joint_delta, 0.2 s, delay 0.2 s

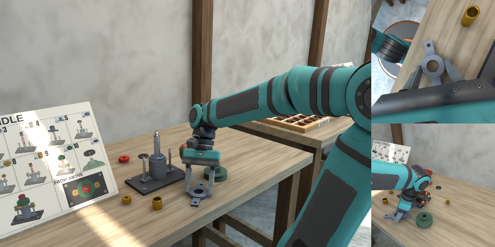R joints 2 -22 135 18 87 40, 332 61 17, -32 32 -89, 72 70 0, 58. Base. Camera -325 541 489, 80 -52 -31, -55 -84 0

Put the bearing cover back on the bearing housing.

R502485412523573597490 B500500500
